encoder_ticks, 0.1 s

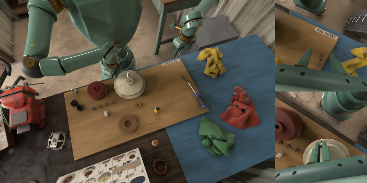R joints 87 26 -98 121 106 -102 83, 361 -67 102, 0 0 -100, -70 71 0, 8. L joints 70 70 -63 128 122 -118 -75, 386 307 172, -1 0 -100, -17 98 0, 54. Torso joints 291. Base. Camera 770 -78 801, -36 13 -93, 34 94 0
3043,2347,935,3423,3254,888,2993,8,2847,2842,1330,3503,3434,707,1196,54,291,0,0,2048

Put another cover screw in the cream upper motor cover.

3052,2329,914,3430,3239,872,3031,0,2846,2843,1330,3503,3433,708,1195,54,291,0,0,2048
